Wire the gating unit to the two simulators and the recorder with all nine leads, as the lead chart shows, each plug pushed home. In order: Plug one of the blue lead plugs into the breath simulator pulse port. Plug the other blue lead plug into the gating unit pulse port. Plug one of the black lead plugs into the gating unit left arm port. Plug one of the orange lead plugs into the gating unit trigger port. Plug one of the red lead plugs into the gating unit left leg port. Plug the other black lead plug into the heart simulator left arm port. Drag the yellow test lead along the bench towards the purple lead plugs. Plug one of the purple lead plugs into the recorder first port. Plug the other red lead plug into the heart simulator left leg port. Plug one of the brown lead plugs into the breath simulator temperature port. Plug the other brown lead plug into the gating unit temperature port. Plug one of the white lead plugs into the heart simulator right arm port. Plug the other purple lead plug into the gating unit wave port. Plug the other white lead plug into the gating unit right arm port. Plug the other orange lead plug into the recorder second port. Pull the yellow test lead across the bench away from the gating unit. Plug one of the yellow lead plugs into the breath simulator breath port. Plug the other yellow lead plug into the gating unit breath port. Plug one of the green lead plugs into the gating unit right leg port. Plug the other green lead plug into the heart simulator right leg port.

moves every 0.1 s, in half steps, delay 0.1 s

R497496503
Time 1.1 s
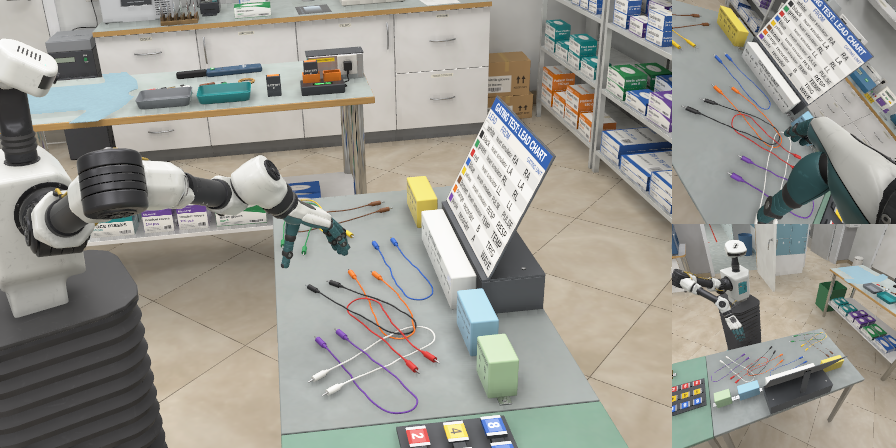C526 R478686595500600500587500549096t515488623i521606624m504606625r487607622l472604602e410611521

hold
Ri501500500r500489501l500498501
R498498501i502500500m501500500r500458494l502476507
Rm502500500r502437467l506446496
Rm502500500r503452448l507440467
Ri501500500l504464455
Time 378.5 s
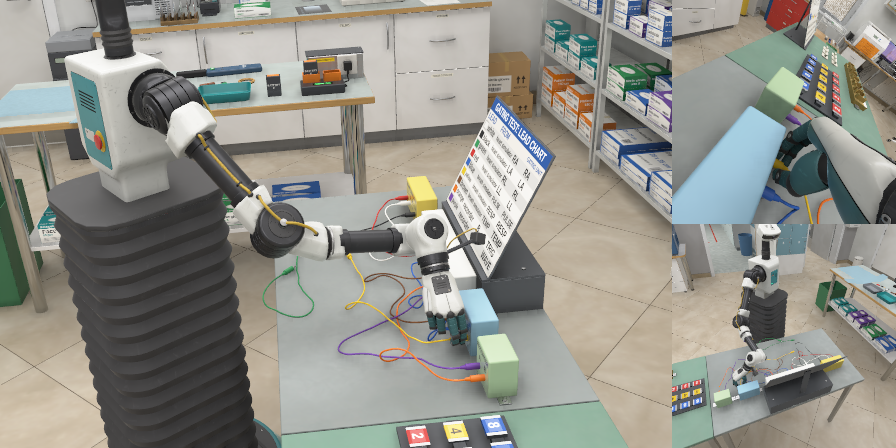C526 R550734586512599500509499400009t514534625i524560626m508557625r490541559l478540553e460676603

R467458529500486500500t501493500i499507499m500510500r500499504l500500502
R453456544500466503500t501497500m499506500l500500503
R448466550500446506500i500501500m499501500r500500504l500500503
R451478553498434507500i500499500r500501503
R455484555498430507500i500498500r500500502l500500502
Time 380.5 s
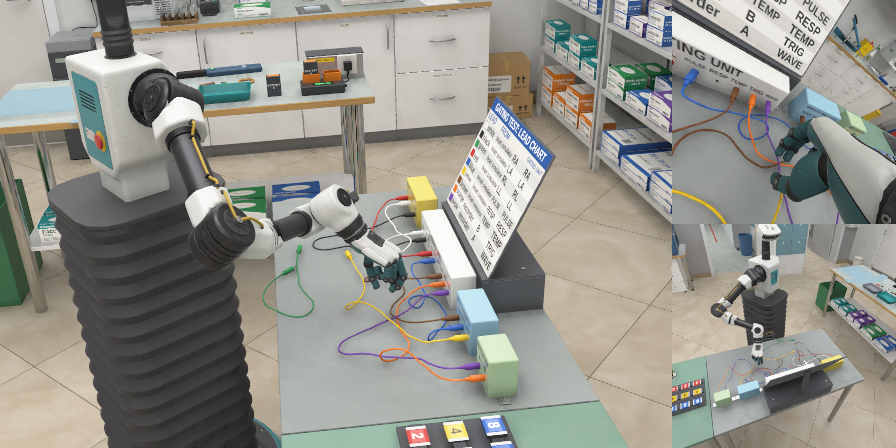C526 R515724625500600500597500475022t514528625i524565625m507565625r490540566l478539559e439661570

hold
hold
R500500503
hold
R501500504
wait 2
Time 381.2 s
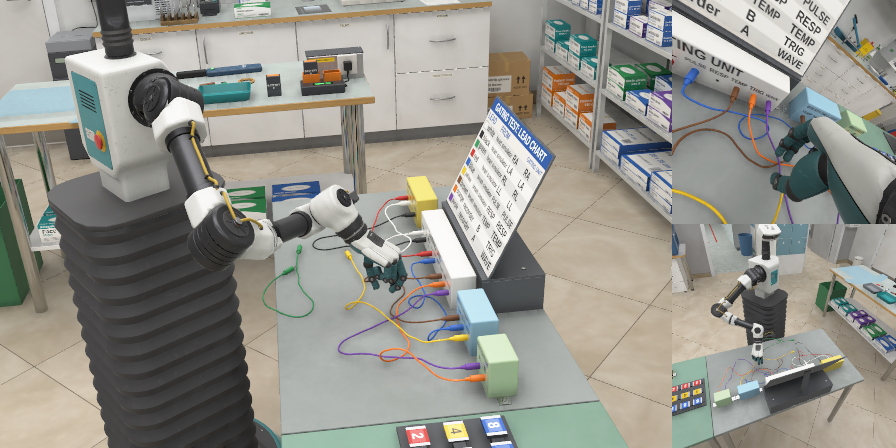C526 R515724625500600500597500475022t514528625i524565625m507565625r490540566l478539559e438662571

hold
B502504502
B507514508
R498496507 B513528516
B519540522
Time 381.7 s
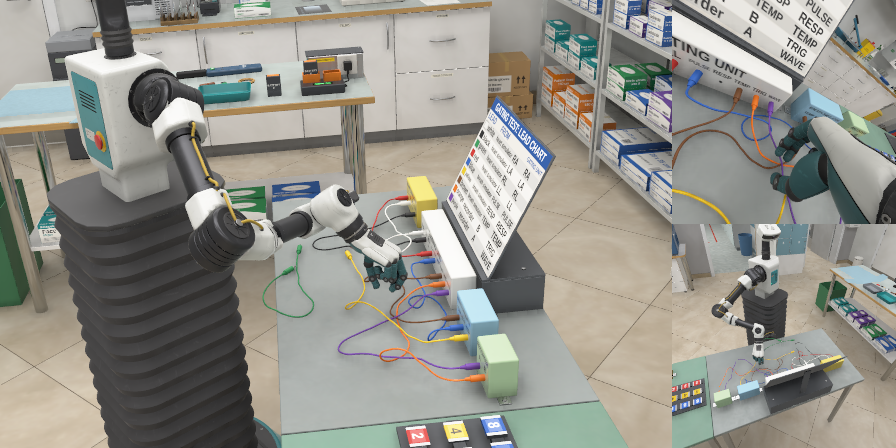C526 R515724630500600501597501476022t514528625i524565625m507565625r490540566l478539559e439662579

B523547526
B523548527
B521544524
B517535519
B510521512
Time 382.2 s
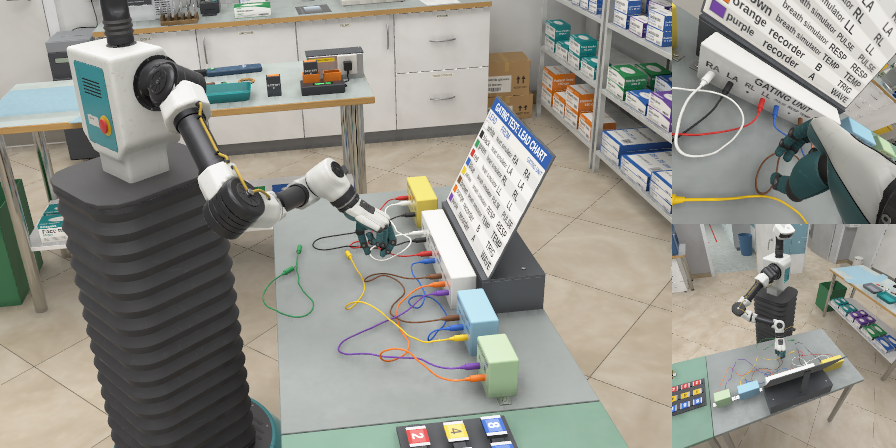C526 R511723672500600500599500485022t514528625i524565625m507565625r490540566l478539559e441662610

hold
hold
hold
hold
hold
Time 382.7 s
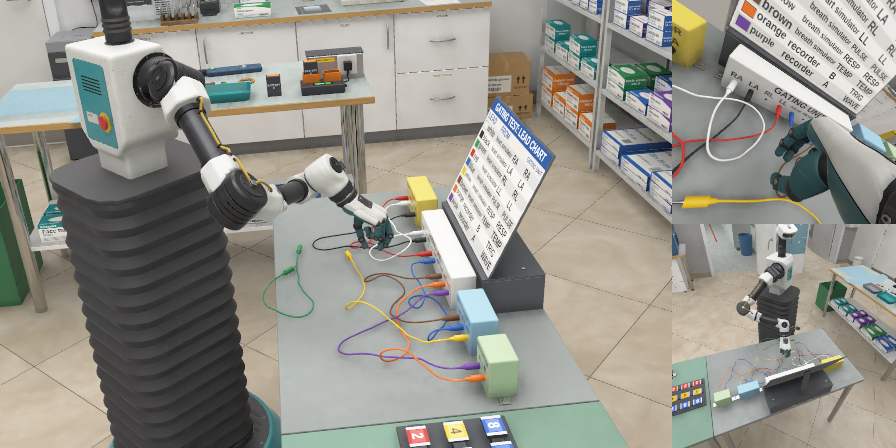C526 R511724674499600501599501487022t514528625i524565625m507565625r490540566l478539559e441661612

hold
hold
hold
hold
R480500517503488500500
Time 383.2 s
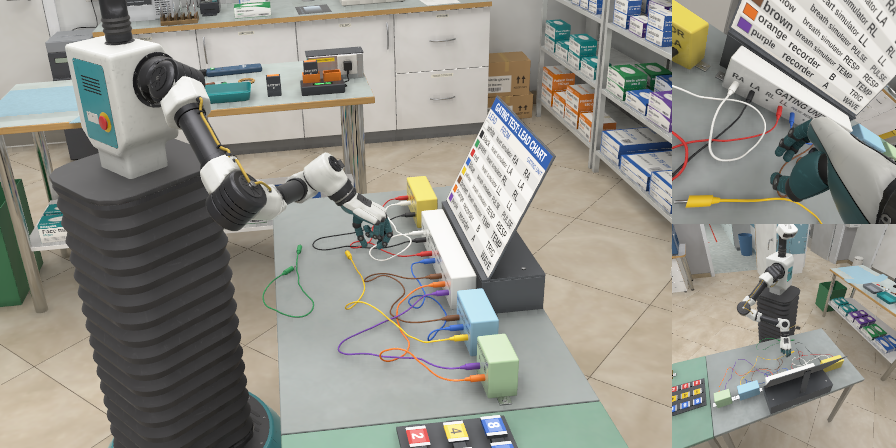C526 R510724676500600500599500487022t514528625i524565625m507565625r490540566l478539559e441662612

R459500533504474499500
R446504544507458499500
R446510544510450499500
R453518538508456501500
R467522529507468502500
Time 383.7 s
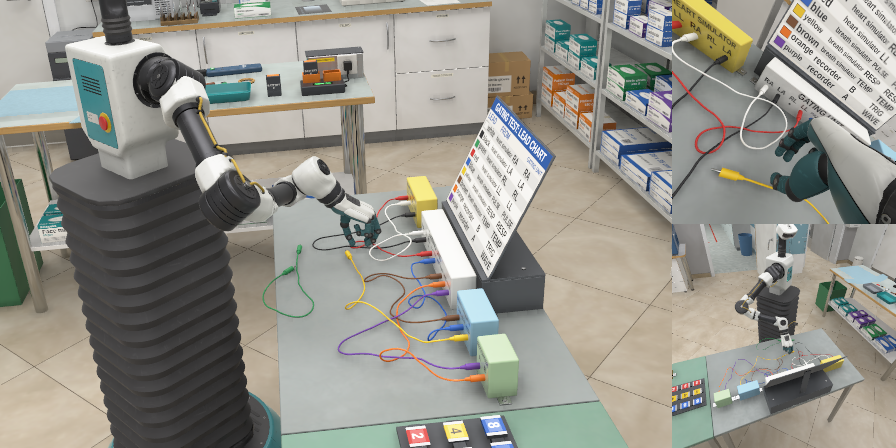C526 R500725683500600506599500516022t514528625i524565625m507565625r490540566l478539559e436659608

R482518519504484502500
hold
hold
hold
R497504521
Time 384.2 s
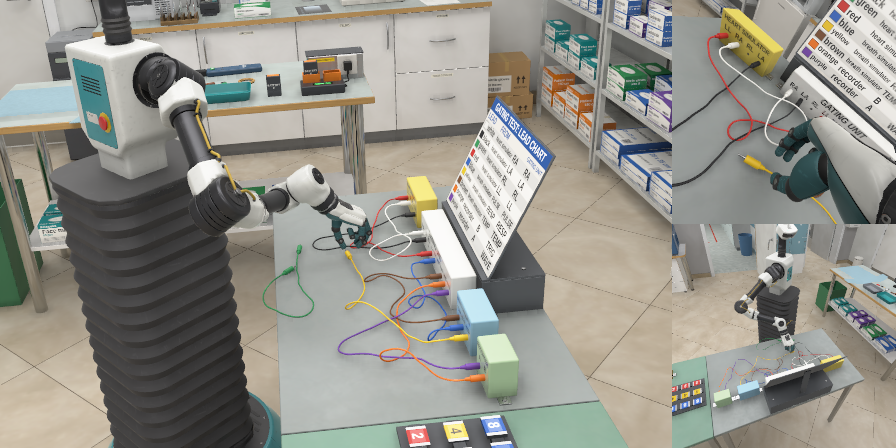C526 R497728686498600508597500526022t514528625i524565625m507565625r490540566l478539559e433662608

R493512538500498500500
R490524543
R492534531
R495536518
R499532508
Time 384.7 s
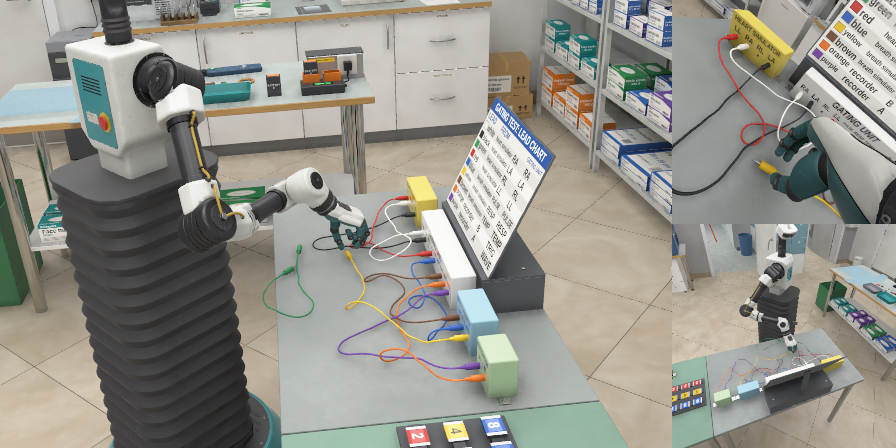C526 R495734693498600508596500527022t514528625i524565625m507565625r490540566l478539559e420681622

R500526503
R500520503
R498510501
hold
hold
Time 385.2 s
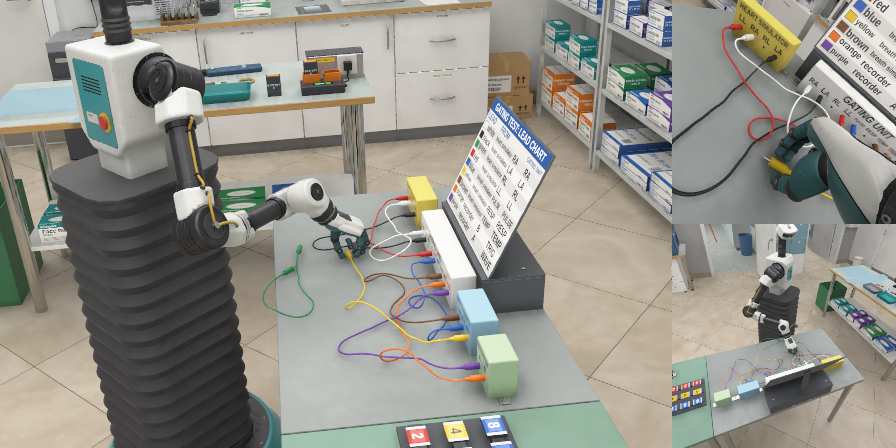C526 R495739693498600508596500527022t514528625i524565625m507565625r490540566l478539559e417684625

Rt501506500i500495500m500495500
hold
Rt500506500i500495500m500495500
Rt500505500i500495500m500496501
Rt500501500i500494500m500496501
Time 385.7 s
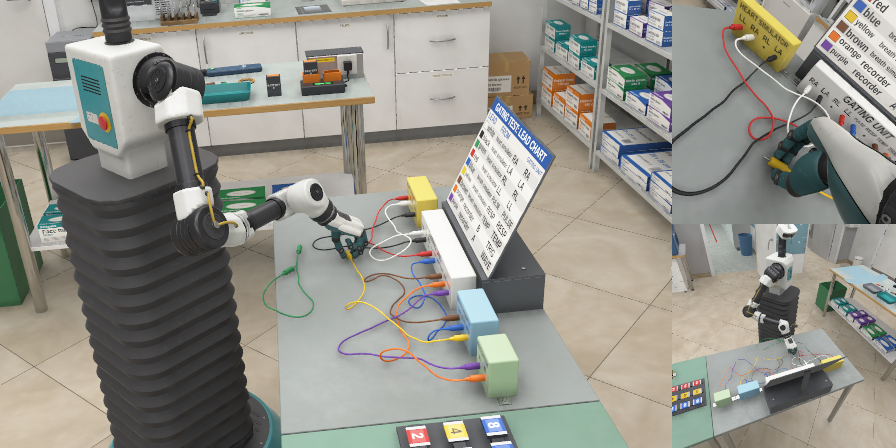C526 R495739693498600508596500527010t515534625i524559626m507560625r490540566l478539559e417684625

Rt500505498i500498499m500499499
R497502503t501515495i499495497m499496497r500500498l501500498
Rt503523491i498492496m499492495r500500497
Rt503523491i498490496m499490496r500500497l501501497
Rr500500497
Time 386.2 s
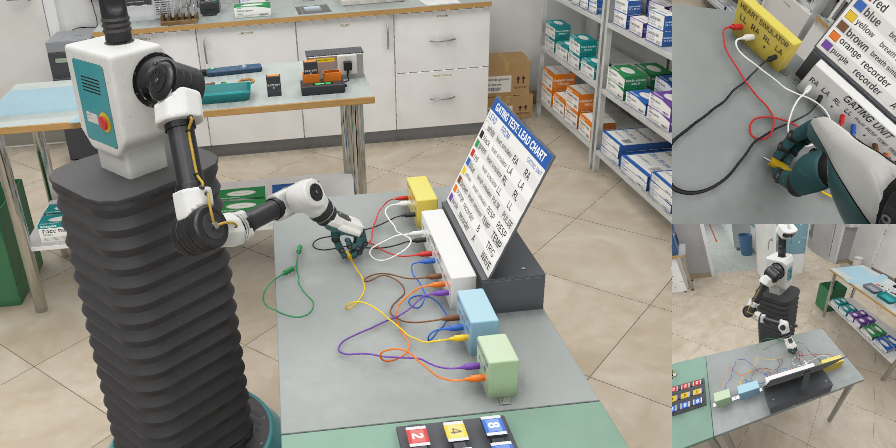C526 R495739693498600508596500527007t515536624i524558625m506559625r490540563l479539557e417684625

Ri498489496r500500497l500500498
Rr500500497l500500498
hold
Rr500500497l500501498
R501492502
R504476499m500490495r500501498l500501498
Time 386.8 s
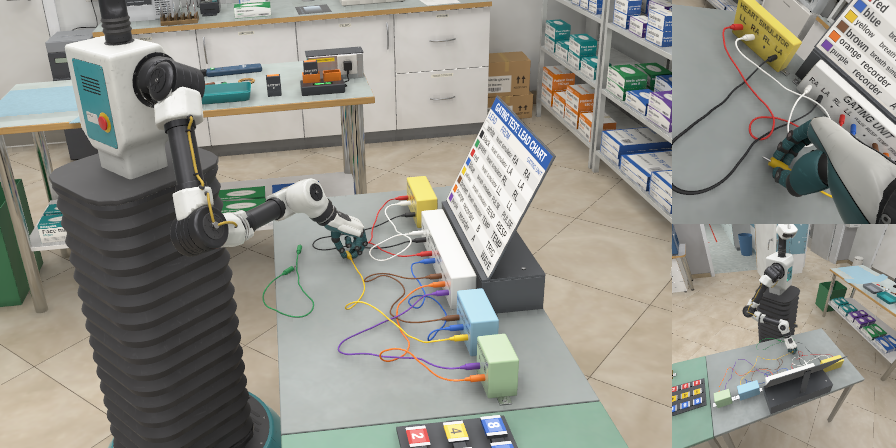C526 R495739693498600508596500527007t515536624i524558625m506559625r490540559l479540553e417684624

R513460491500504500500
R526450478500514500500
R539452466500530500500r499501499l500501499
R547460459500548500500
R547470459498560501500
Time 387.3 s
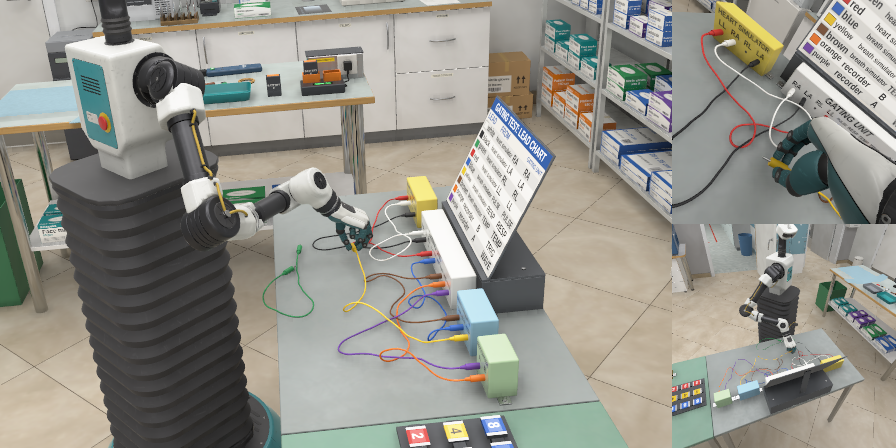C526 R501730687499600508599500513007t515536624i524558625m507558625r490541557l478542552e429673616

R545478461497566500500r500501499
R544484465499568498500
R541488465500568500500
R541492465498568501500
R541494465498568501500
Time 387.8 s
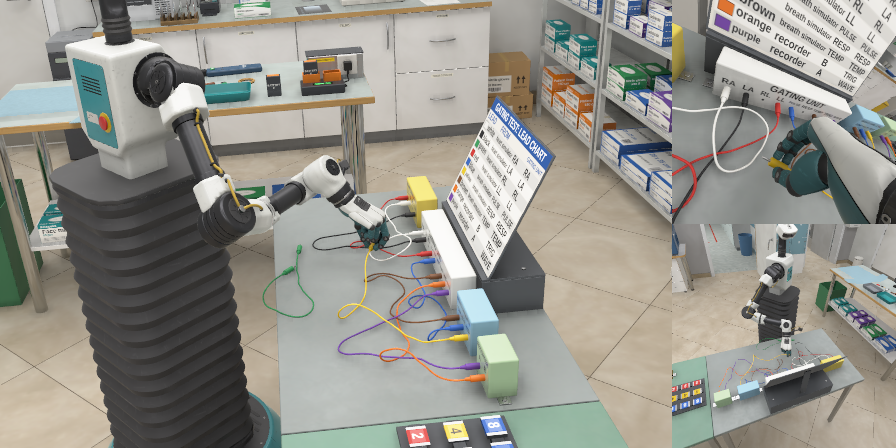C526 R512726677503600508590500457007t515536624i524558625m507558625r490542556l478542551e434678625

R541498467497568500500
R542498466497568500500
R542500469500566500500
R543502468500566500500
R546508465498566501500
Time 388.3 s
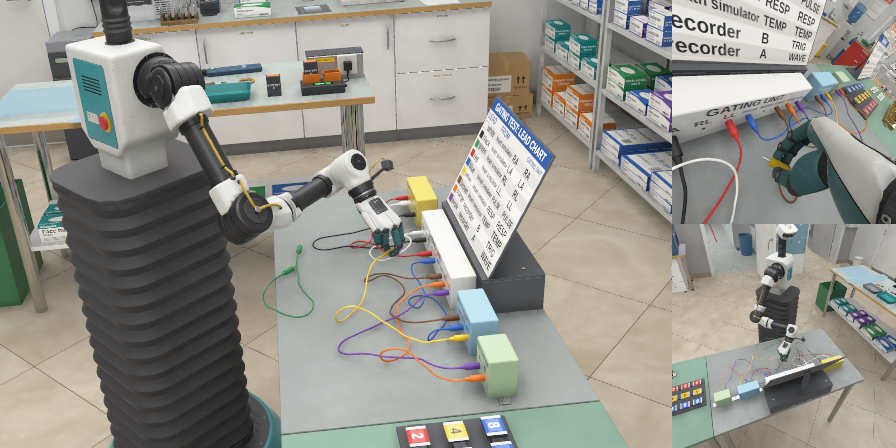C526 R523726668507600505552501414007t515536624i524558625m507558625r490542556l478542551e443683640

R551512461497566500500
R552520465499554498500
R546528473499534498500
R532524482500516500500
R515512493
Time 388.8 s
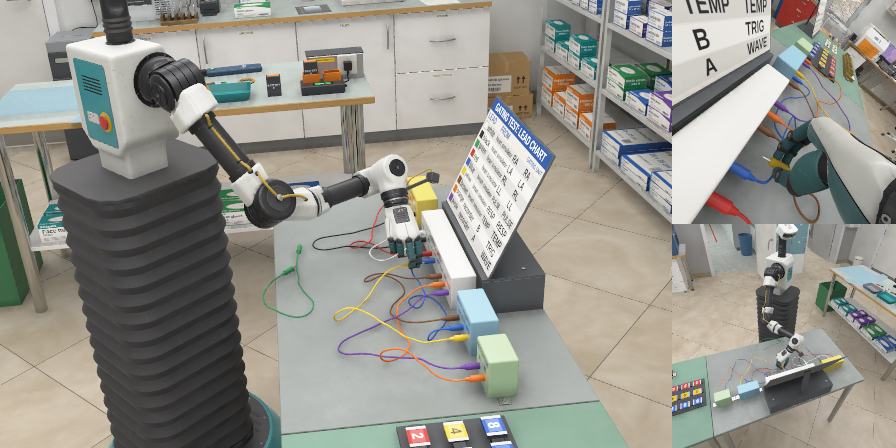C526 R536732660508600501510500401007t515536624i524557625m507558625r490542556l478542551e454682655

hold
R497496500
Rt504522491r500501500
hold
hold
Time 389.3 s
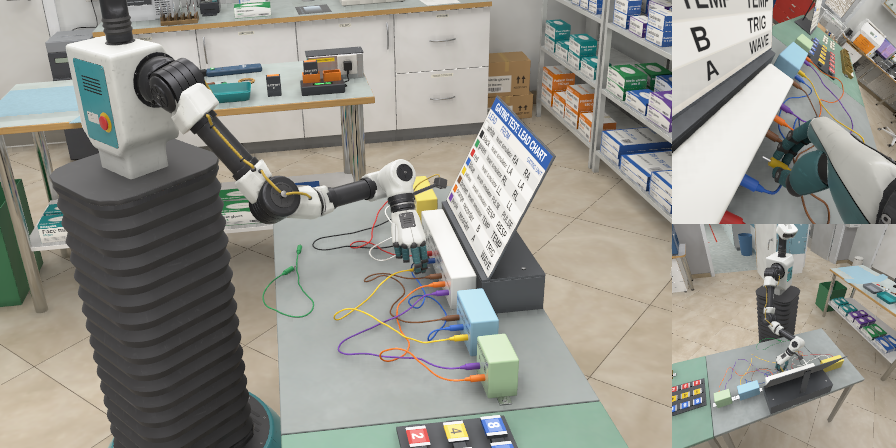C526 R537733659508600501509500400007t515536624i524558625m507558625r490543556l478542551e455682655

hold
R497494500
hold
hold
hold
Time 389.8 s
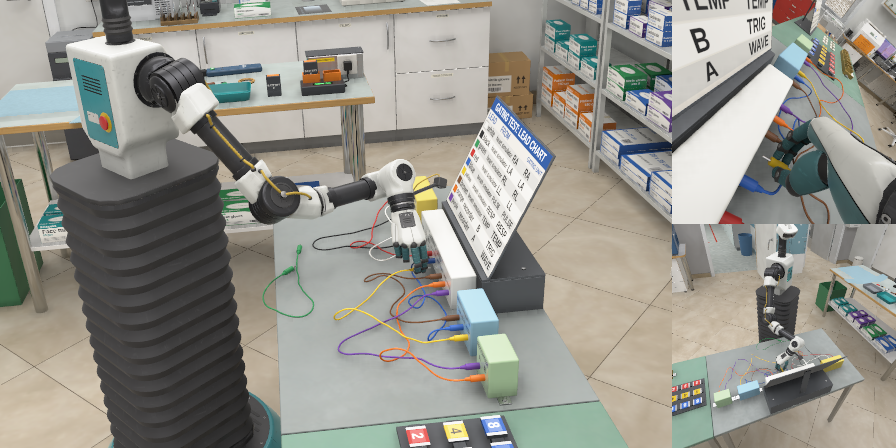C526 R537732659508600501509500400007t516536624i524558625m507558625r490543556l478542551e454682655

R500498500500502500500
R504500502499504498500
R508500503
R508498503500502500500
R510496502
R510496502
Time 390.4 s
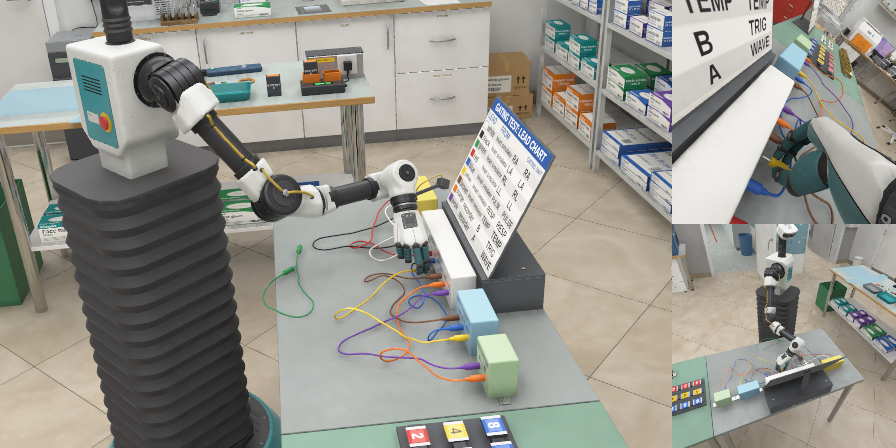C526 R539733659508600501507500400007t516536624i524558625m507558625r490543556l478542551e456681658

R510496502
R510496502
R510496502
R510496505
R510496505
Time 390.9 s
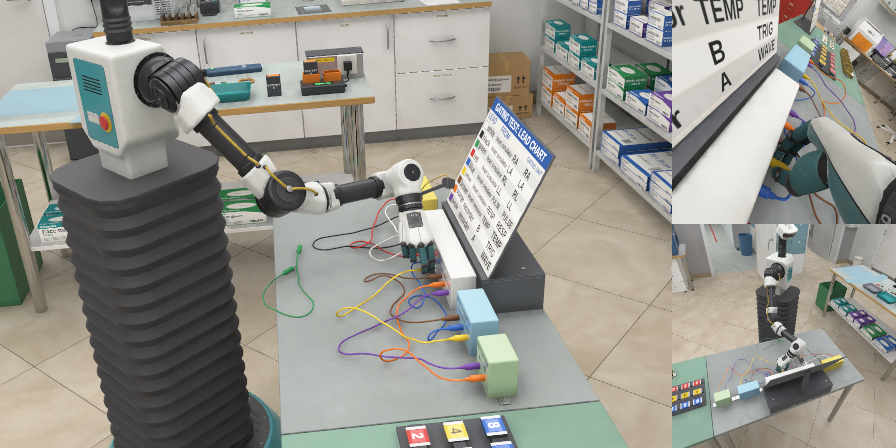C526 R542733659508600501507500400007t516536624i524558625m507558625r490543556l478542551e458680661

R508496503
R510494505
R511496504
R508496503
hold
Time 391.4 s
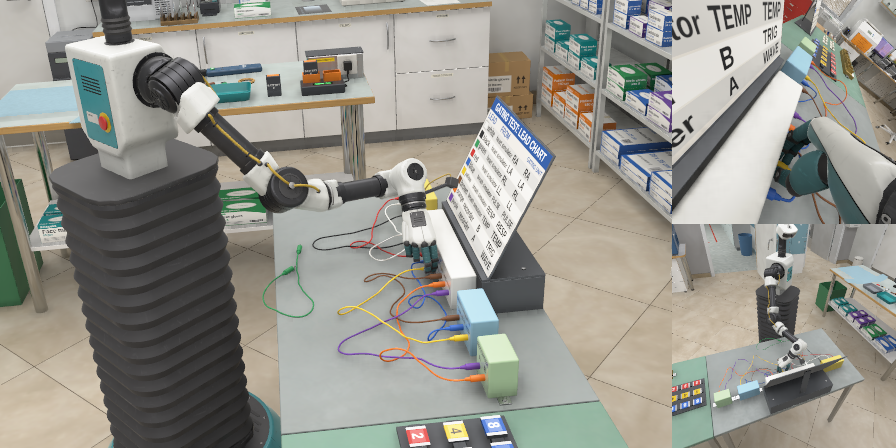C526 R544733659507600501507500400007t515537624i524558625m507558624r490543556l478542551e460679663

hold
R501496502t502511497i499494498m499495498
R498498501t499500500i500499500m500499500
R492500499500498497500t500498500i500502500m500502500
R486500499500498494500t500497500i500503500m500503500
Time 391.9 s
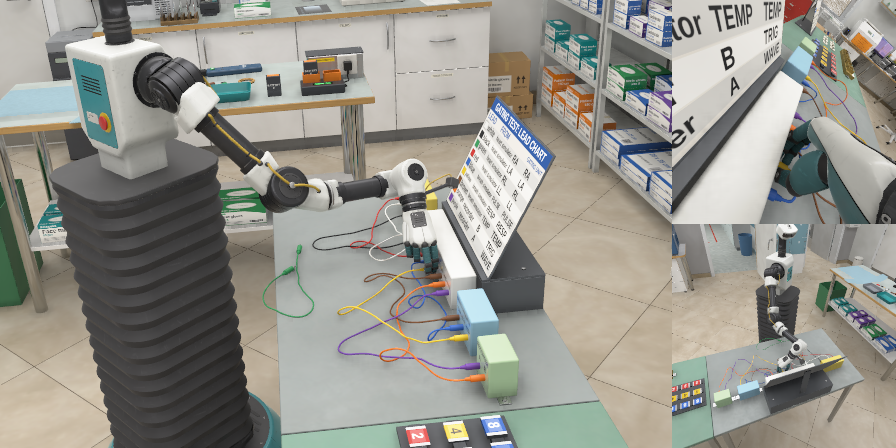C526 R544733660508600501507500400009t515535625i524559626m507559625r490543556l478542551e459680662

R480500499500496494500
R483498499500496494500
R489498499i500501500r500499502l500499501
Rt500499500r500498503l501498503
Rr500497504l501497504
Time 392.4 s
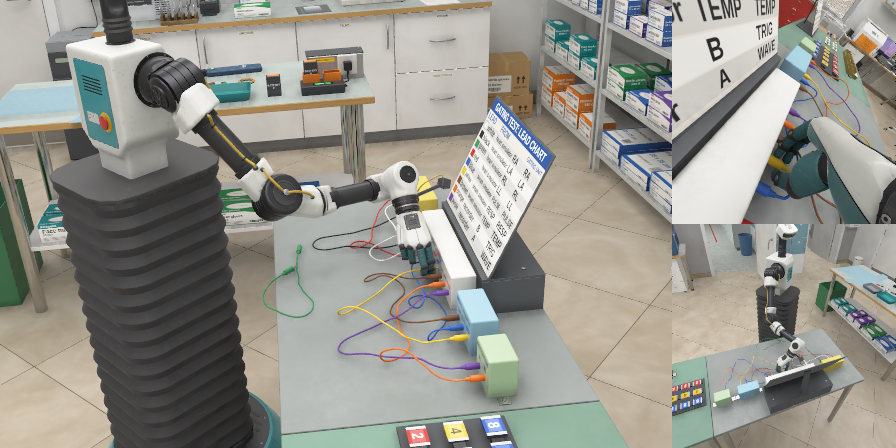C526 R541734659512599501510500400014t515532624i524562625m507562625r490542557l478541552e456682658

Rr500499505l501499505
Rm500501500r500500504
Rt500505500i500495500m500496500r500500505l500500504
R497496500
Rt500505500i500494500m500496500
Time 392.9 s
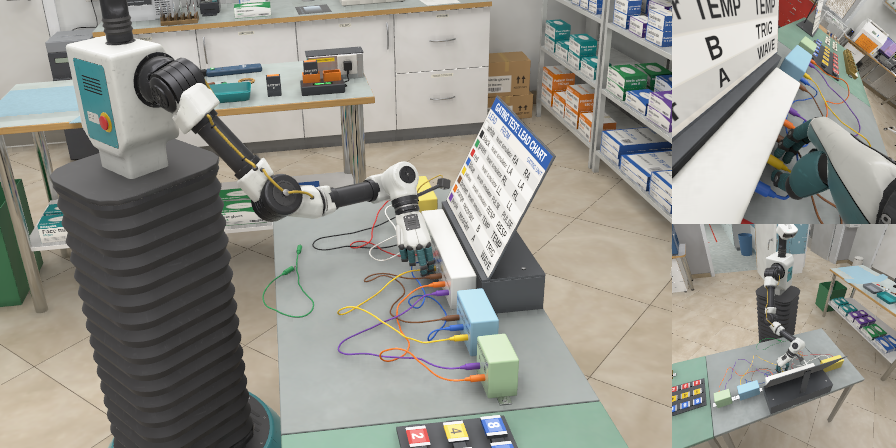C526 R541734659512599501510500400011t515534625i524560626m507560625r490540565l479539559e456682658

Rt500500499i499499499m500496500
Rt500500499m500496500
Rm500495500
Rt501513496i499493498m499497498r500500499l500500499
Rt503525491i498487496m499493495r500500497l500500497
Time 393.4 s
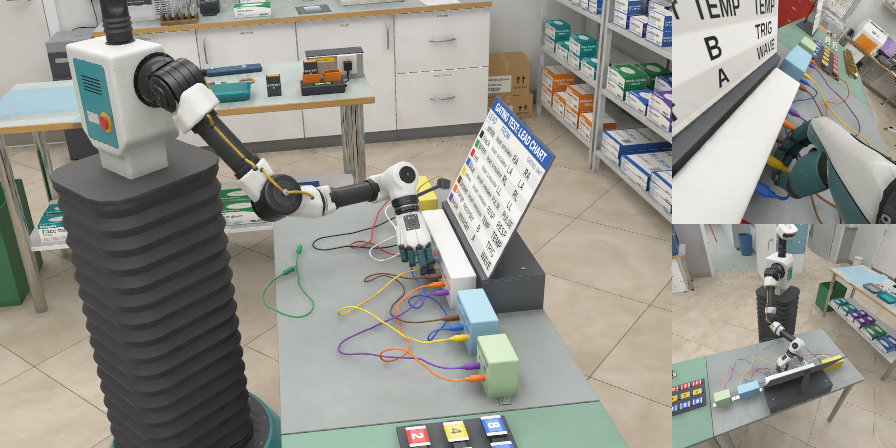C526 R541734659512599501510500400009t515533624i523559625m507555626r490540566l479539560e456682658

Rt504533486i497484494m499488493l501500497
Rt504531486m499487493r500500497
Rr500500497l501501498
R500496500i498483493l501501498
R501496502r500500497l500500498
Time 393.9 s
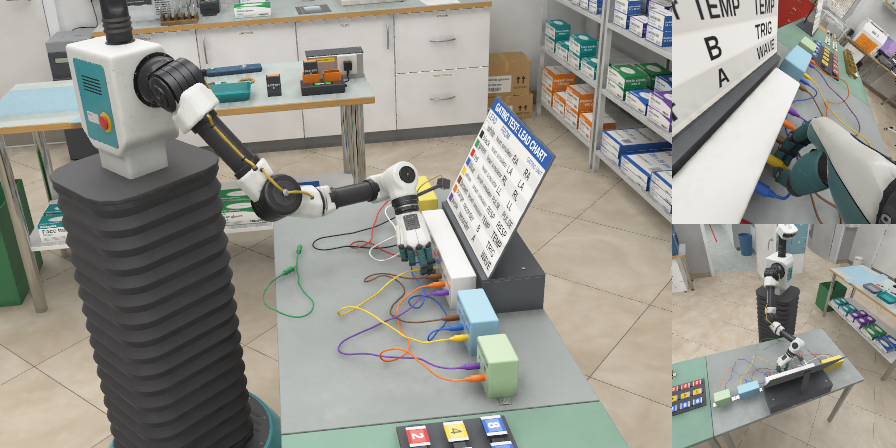C526 R541734659512599501510500400005t515537624i523558625m507556625r490540561l479540555e456682658

R505496503l500500498
R511494506r500501497l500500498
R515494508
R518494511m498486493l500501498
R522494513r499501499
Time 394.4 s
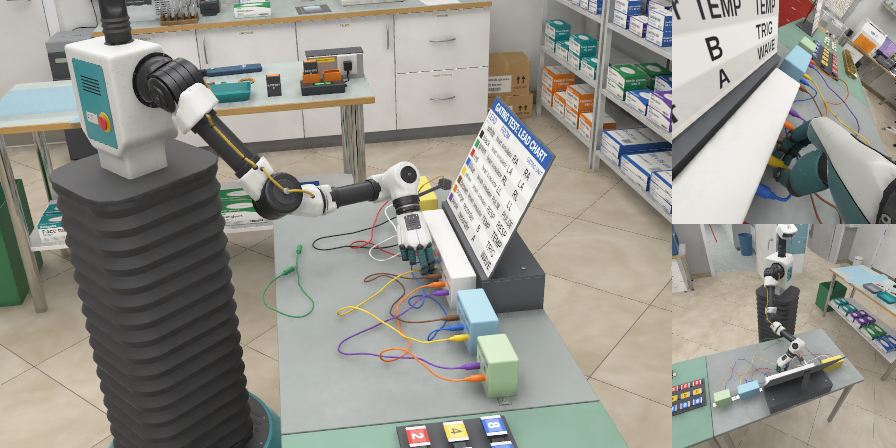C526 R541734659511599501509500400005t514537624i525558625m507556625r491541558l479540553e457681660

R525492513
R526492515
R520494511t505530486r500501499l500501499
R520494511502498496500
hold
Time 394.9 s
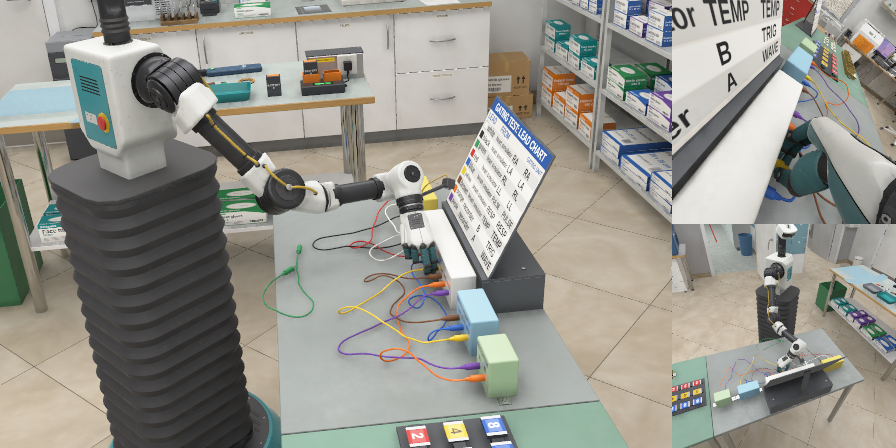C526 R543734659510600500508499400005t513537624i525558625m507556625r490542556l478542551e459680663

hold
R508494506500498497500t505523491i497487496m498489495r500501500
R498496501500500500500t502508498i499496499m499496499r500501500
R497496500t500499500i500501500m501501500r500499500
R496494501t500497500i500503500m501503500r500499500
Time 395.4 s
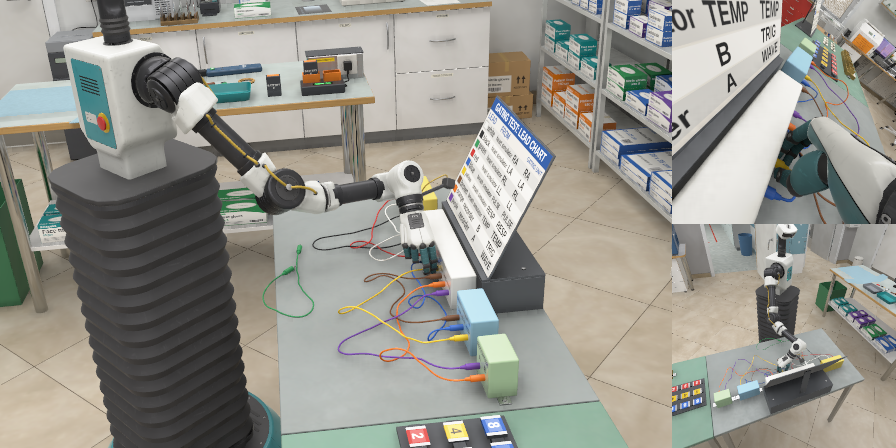C526 R543734659510600500508499400007t513536624i524559626m506557626r490543556l478542551e458680662

R484480500t500495499i500505499m501505499
R469462501500494500500t501493500i500506499m500508499r500499504l501498502
R445454498500482503500t502495501i500504500l501498505
R426458498500466506500i499501500m499503500r500499507l500499504
R415468497498454510500l499501504
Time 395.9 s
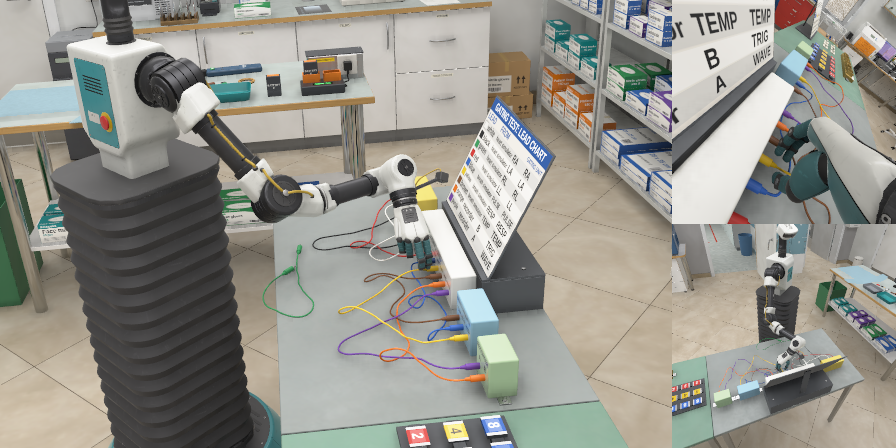C526 R536728659509600501516499401022t514528624i524566625m507566625r490541560l479540554e452681647

R411478498496448511500r500500504l500499504
R405486501496452511500
R402490500498456510500r500500502l501499502
R413494501499472508500
R435498501500486506500l500500501
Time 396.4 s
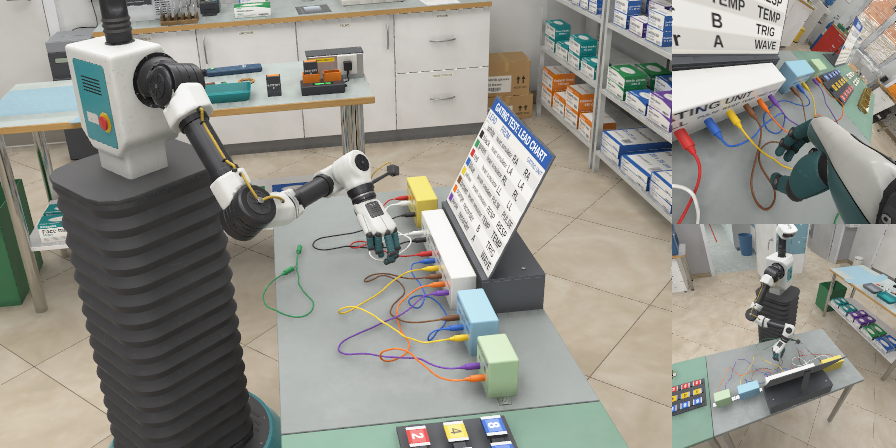C526 R513723658502600500553499415022t514528625i524565625m506565625r490540566l479539559e441671621

R463498503
R486498502
hold
hold
hold
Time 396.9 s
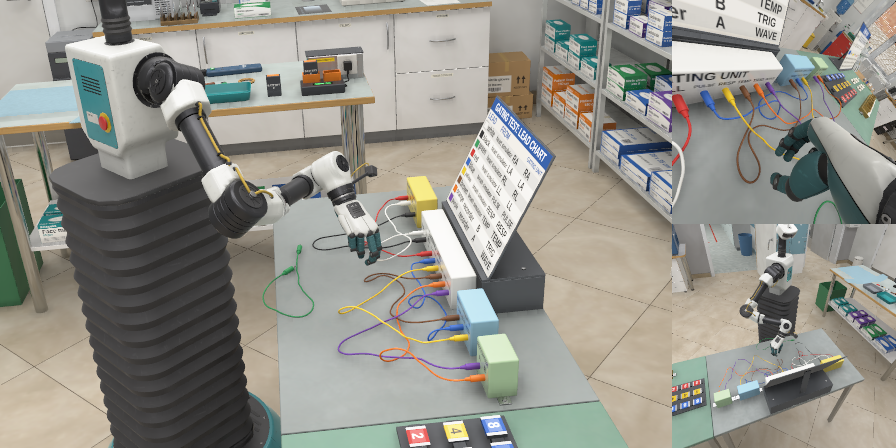C526 R506724658500600500555500417022t514528625i524565625m506565625r490540566l478539559e440669617

hold
hold
R500498506
hold
hold
hold
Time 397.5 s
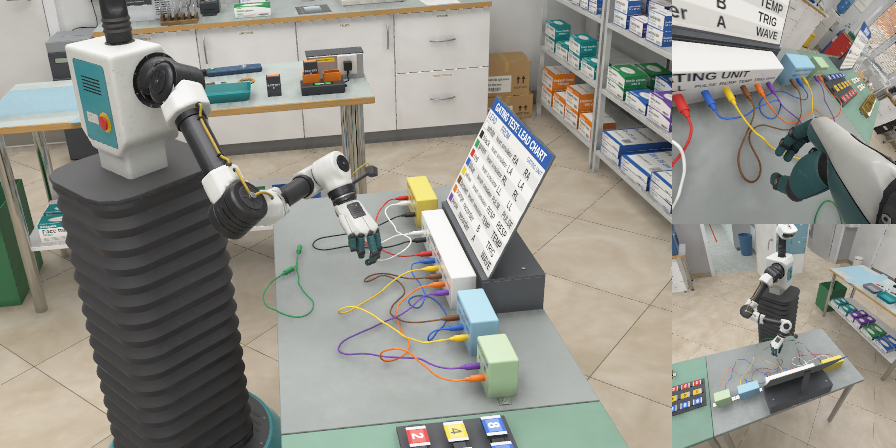C526 R506724658500600500555500417022t514528625i524565625m506565625r490540566l478539559e440669618

B499501501
B493507504
B485515509
B477522514
R489492502 B470529517
B465534520
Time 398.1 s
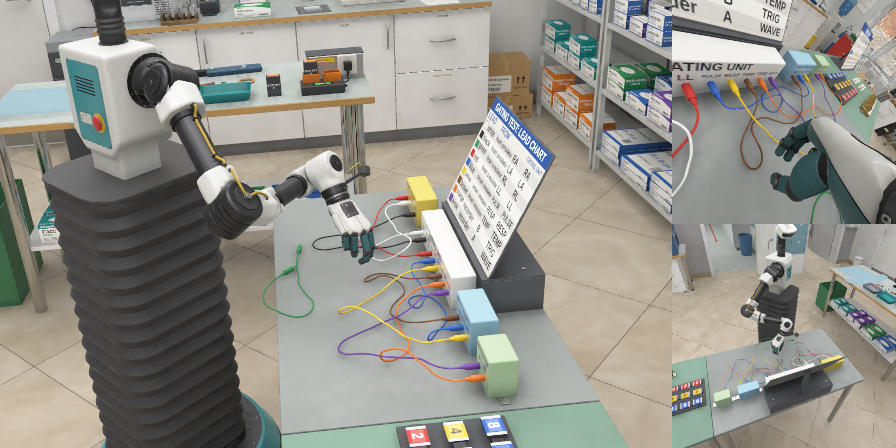C526 R498724663499600500558500418022t514528625i524565625m506565625r490540566l478539559e429669620

B462536522
B461536523
B464534521
B469530518
B475524515
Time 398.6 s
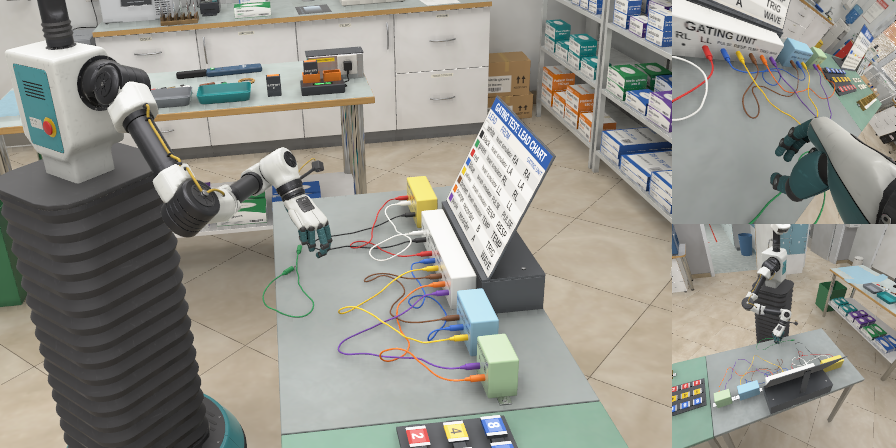C526 R472723671500600500564500423022t514528625i524565625m506565625r490540566l478539559e409669624

B482516511
B491508505
hold
hold
hold
